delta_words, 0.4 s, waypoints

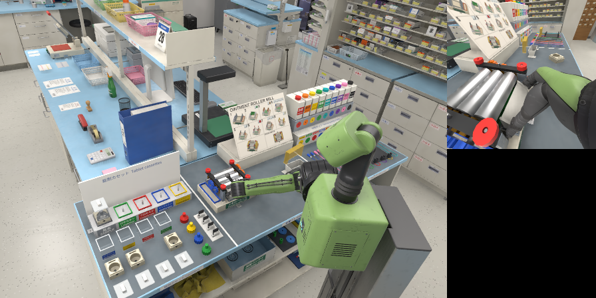R 130 1122 1202, -34 82 46, 82 2 57, 96, tips 15 -13 123, 21 104 125, 4 103 126, -12 99 122. Base. Camera 1209, 3 58 81, 100 -5 0

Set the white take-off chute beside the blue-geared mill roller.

R right 8 up 42 near 12 tipaway 4 tipright 1t500501500i500502500m500503499r500505500 B500500500
